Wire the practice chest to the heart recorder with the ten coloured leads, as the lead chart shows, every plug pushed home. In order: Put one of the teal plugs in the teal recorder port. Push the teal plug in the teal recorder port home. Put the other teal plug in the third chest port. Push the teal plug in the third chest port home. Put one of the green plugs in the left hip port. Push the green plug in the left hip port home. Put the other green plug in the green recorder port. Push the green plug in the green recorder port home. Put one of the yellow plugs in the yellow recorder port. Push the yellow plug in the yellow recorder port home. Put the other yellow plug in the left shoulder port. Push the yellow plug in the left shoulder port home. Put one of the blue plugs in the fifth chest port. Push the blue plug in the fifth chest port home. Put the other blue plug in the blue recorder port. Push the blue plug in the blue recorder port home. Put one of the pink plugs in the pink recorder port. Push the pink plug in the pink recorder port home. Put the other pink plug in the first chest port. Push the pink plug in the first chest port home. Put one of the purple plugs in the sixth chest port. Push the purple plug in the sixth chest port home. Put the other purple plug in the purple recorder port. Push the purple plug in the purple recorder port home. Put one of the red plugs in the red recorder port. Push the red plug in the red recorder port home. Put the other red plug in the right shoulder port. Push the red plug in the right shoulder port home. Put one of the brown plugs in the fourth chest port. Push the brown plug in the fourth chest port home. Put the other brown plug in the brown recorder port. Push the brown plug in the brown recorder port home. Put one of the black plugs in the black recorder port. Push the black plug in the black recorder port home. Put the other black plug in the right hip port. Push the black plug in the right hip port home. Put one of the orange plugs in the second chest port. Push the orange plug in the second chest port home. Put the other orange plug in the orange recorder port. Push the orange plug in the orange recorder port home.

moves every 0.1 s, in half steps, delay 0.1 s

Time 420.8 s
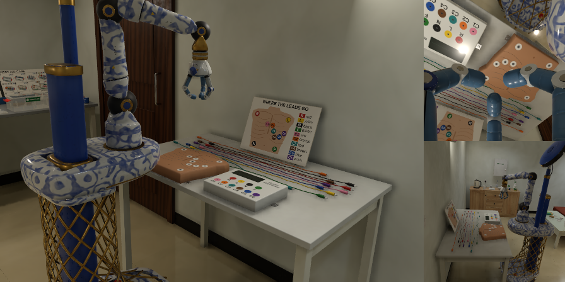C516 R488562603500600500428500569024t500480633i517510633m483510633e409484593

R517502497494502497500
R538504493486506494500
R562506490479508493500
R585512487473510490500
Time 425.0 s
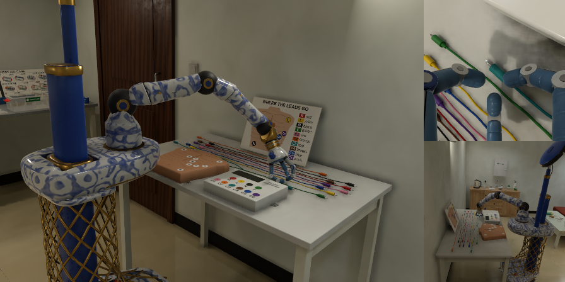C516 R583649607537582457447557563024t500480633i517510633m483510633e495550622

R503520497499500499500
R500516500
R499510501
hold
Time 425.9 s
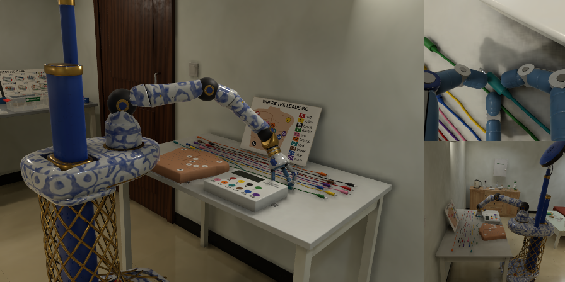C516 R584654606537582456448557563019t500482633i516508632m484508632e496555621

Rt500504500i495499500m504499501
R501504499t500504500m504499501
R501496499t500500499i499501500m501501500
R499488499t500503498i495499497m504499497
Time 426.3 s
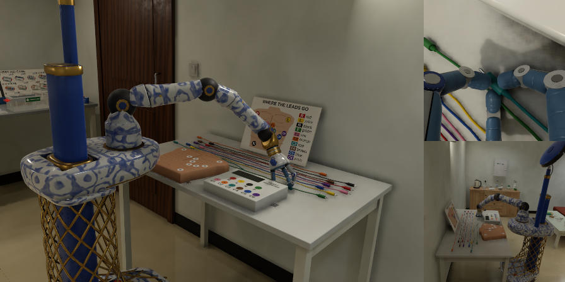C516 R584654606537582456448557563011t500487633i513506633m487506633e496555621

R497472497t500504498i493497496m507497496
R492460497t500504498i493497496m507497496
R492456497
R492460497
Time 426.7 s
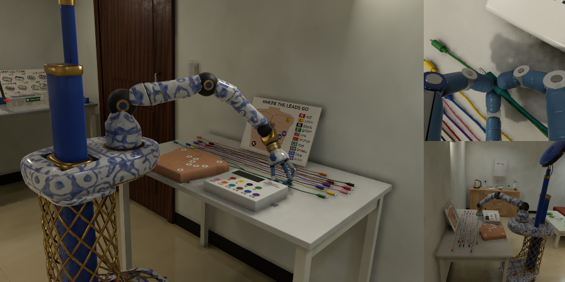C516 R583648606537582456448558563009t500490631i512505633m487506633e495550621

R496474499
Rt500501500
hold
hold
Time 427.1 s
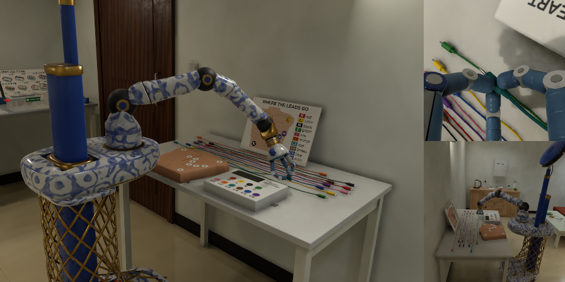C516 R582644605537582456448558563008t500491630i512505633m487506633e494545621

R482484493510502507500
R465466487518502516500
R452452480524500522500
R445446478529500524500
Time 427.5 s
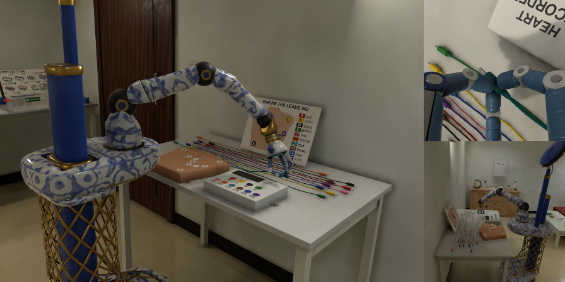C516 R578640604533586461446551567008t500491630i512505633m487506633e493539616

R439444478532502527500
R438444477532502527500
R437452478532502527500
R434460475534500529500
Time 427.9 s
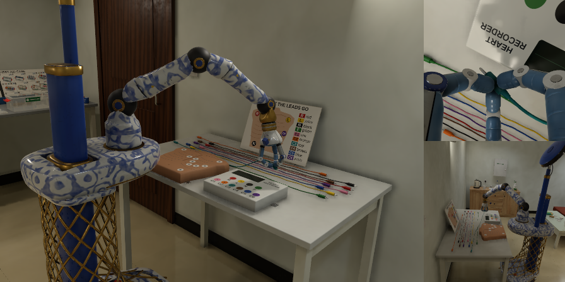C516 R564627600514598483439522576008t500491630i512505633m487506633e488525599

R431468475534500529500
R427478474534502529500
R424486473534502529500
R420494472534500529500
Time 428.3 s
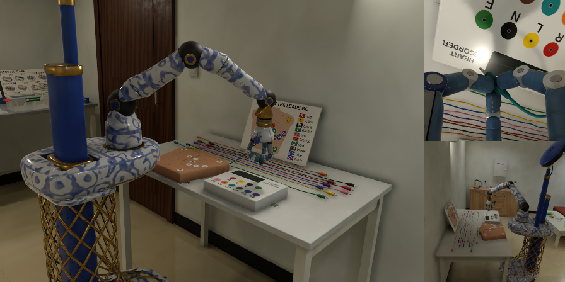C516 R548622595495600507438492578008t500491630i512505633m487506633e482519583

R420500472534500526500
R420502472534502526500
R420504472534502529500
R425510475532500527500
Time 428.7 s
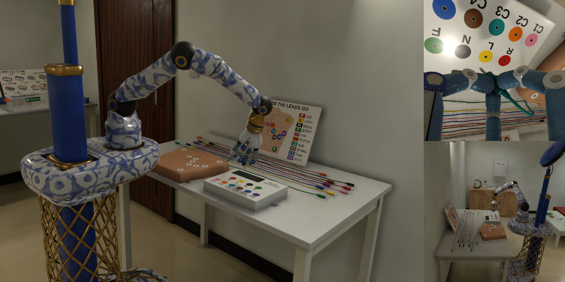C516 R530621590477593530443463573008t500491630i512505633m487506633e476519569

R452534482528500523500e502552445
R479556493522500517500
R494558497513500510500
R497544500504500504500t500500501i492498495m508498495
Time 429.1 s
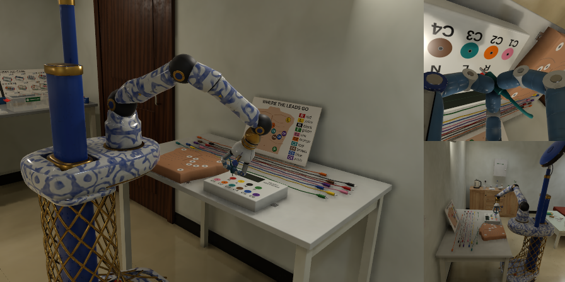C516 R522629587464581546450442564008t500491630i512505633m487506633e477529558

R497524500
hold
hold
hold
hold
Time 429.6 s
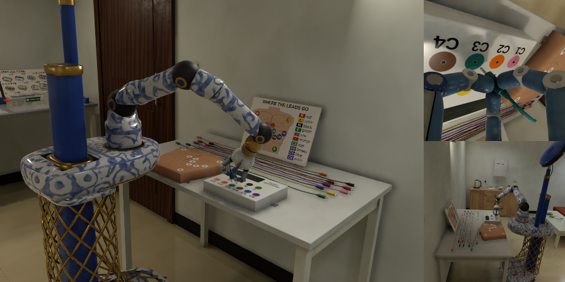C516 R521633587464581546451441564008t500491630i512505633m487506633e479534557

R501506496
R503512494
R503514497
R500512503
R498508507
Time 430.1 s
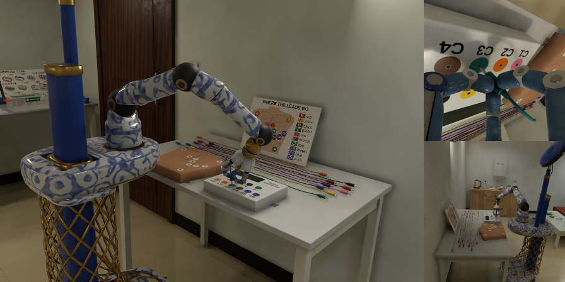C516 R522636586464581547451441564008t500491630i512505633m487506633e479536557

R500506508
R500504506
R500504503
hold
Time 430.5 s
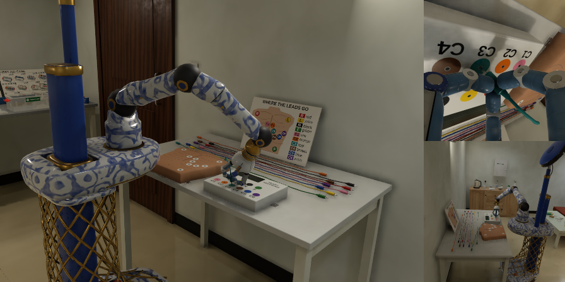C516 R522637588464581546451441564008t500491630i512506633m487506633e480537557

hold
R500500500
hold
hold
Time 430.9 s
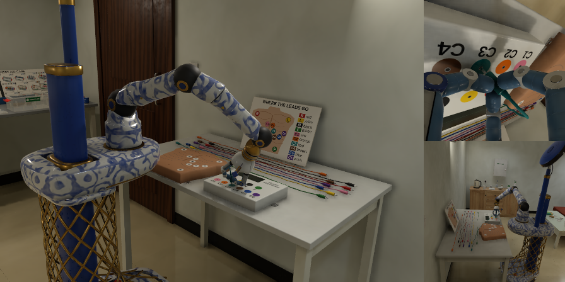C516 R522637588464581546451441564008t500491630i512506633m487506633e480537557

hold
R501500496493500493500i491497494m510498494
R504498493483500486500t500503498i487495490m513496490
R506498492479500484500t500504498i486493489m515494489
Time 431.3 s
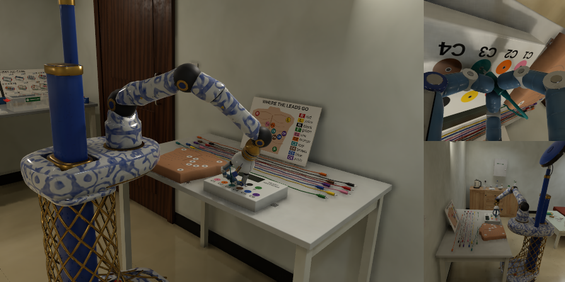C516 R522637588464581546450442564008t500491630i512506633m487506633e480536557

R506500492480500486500
R503502494487500490500
R500506497
R501508499t500504498i485494489
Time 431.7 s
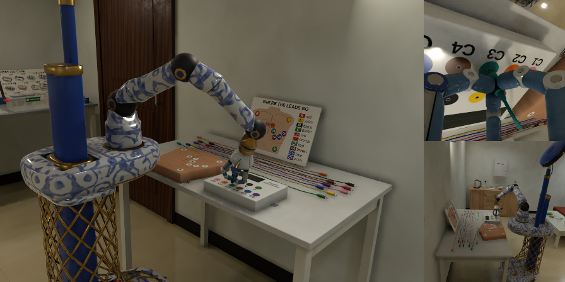C516 R523638586474590534445457571007t500492630i512505633m488506632e478528561

R500510500m514495490
hold
hold
hold
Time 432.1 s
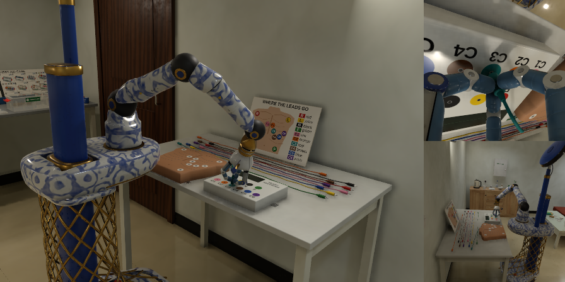C516 R523639586475591533444458572007t500492630i512505633m488506632e478529561

hold
hold
hold
R500502500
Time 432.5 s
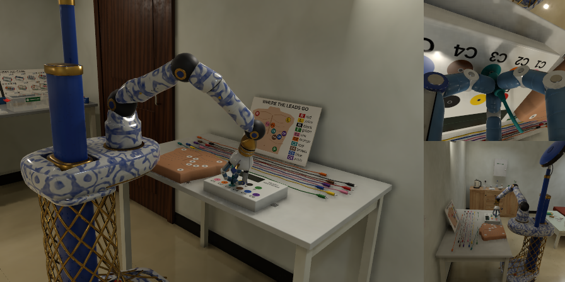C516 R523639585475591533444458572007t500492630i512505633m488506632e478529561

R500500500i487495490m513495491
Rt500501499i495498497m505498497
Rt500499500i501500500m499500500
Rt500498500i501501500m499501500
Rt500497500i502501500m498501500
Rt500497500i502502500m498502500
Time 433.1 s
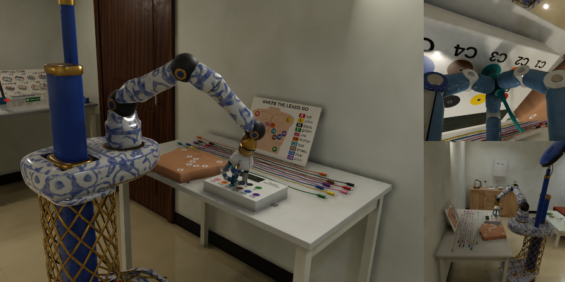C516 R523639585474591533444458572009t500491630i513506633m487506632e478529561

Rt500496500i504502500m496502500
Ri502502500m497502500
Rt500496501m499501500
Rt500497502
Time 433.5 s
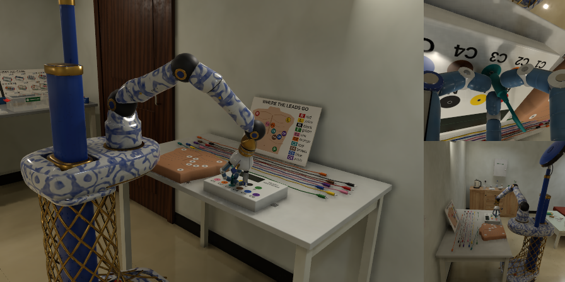C516 R523639585474591533444458572016t500487630i516507633m484508632e478529561

Rt500497502m501500500
R500498500
R499498501499500499500
R497498503487500490500t500499500
R499498504475500480500
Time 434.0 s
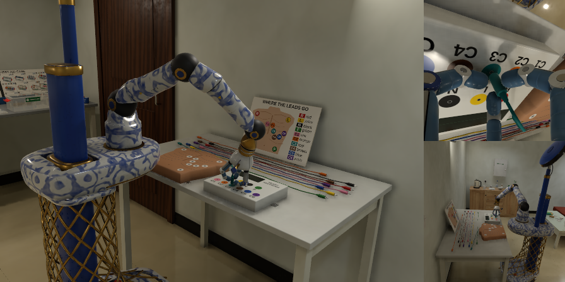C516 R523639585475591533444458572019t500483632i516508633m484508632e478528561

R497498506469500477500
R497498506469500477500
R499498504469500477500
R499498504471500478500
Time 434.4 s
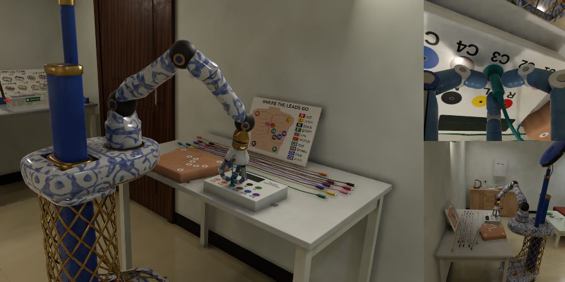C516 R523639586487598516440479577019t500482632i516508633m484508632e475517570

R499498504480500486500
hold
hold
Rt500503500i497499499m502499500
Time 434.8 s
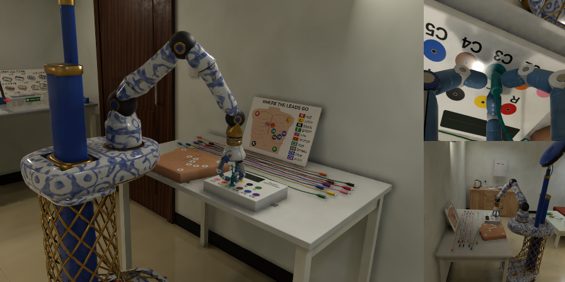C516 R523639586500600500439500579019t500482632i516508633m484508632e474511580

Rt500505500i495498499m504498500
Ri495498500m504498500
Rt500504500i496498500m504498500
Rt500504500i500501500m500501500
